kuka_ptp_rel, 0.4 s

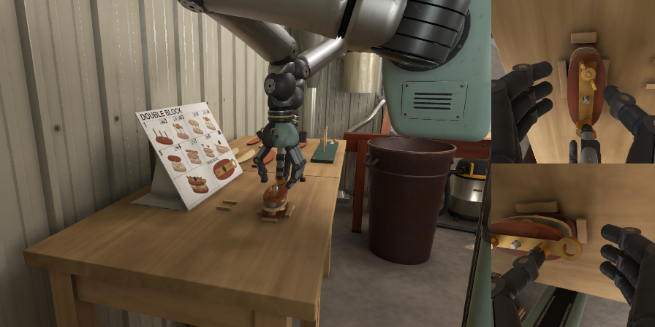R joints 103 36 -120 119 -47 7 -114, 428 -71 78, -7 34 -94, 23 -91 -34, 60, tips 0 -40 145, 23 37 147, 0 38 147, -23 38 147. L joints 106 18 -111 124 -68 5 22, 379 47 105, -1 -1 -100, 99 14 -2, 55, tips 0 42 144, 23 -30 146, 0 -30 147, -23 -30 146. Torso joints 767. Base. Camera -8 820 361, 52 -82 -24, -85 -53 0

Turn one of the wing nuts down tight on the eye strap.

R: PTP_REL {A1 0.04, A2 0.05, A3 0.01, A4 0.05, A5 -0.02, A6 0.01, A7 0.01}
R: GRIP(44.9)
L: PTP_REL {A1 -2.51, A2 0.76, A3 -0.48, A4 -3.98, A5 0.00, A6 -0.94, A7 9.20}
L: GRIP(37.6)
L: SET_thumb({thumb_x 0.0, thumb_y -8.3, thumb_z -0.2})
L: SET_index({index_x 0.0, index_y 3.4, index_z -0.4})
L: SET_middle({middle_x 0.0, middle_y 3.4, middle_z -0.4})
L: SET_ring({ring_x 0.0, ring_y 3.4, ring_z -0.4})
